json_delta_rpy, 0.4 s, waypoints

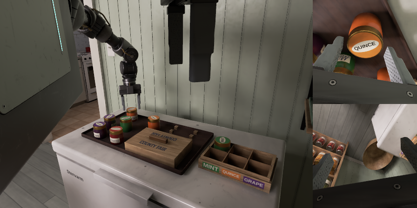R 317 -16 418, 0 0 -100, 0 100 0, 110. L 220 730 79, 1 -21 -98, 100 5 0, 67. Camera 250 -279 459, 9 93 -34, 99 -11 -4

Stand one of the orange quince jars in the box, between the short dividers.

{"right": {"position": {"x": -0.3, "y": -0.4, "z": 0.1}, "rotation": {"roll": 0.0, "pitch": 0.0, "yaw": -0.1}}, "left": {"position": {"x": -0.7, "y": -0.3, "z": -10.3}, "rotation": {"roll": 0.1, "pitch": -0.1, "yaw": 0.0}}}
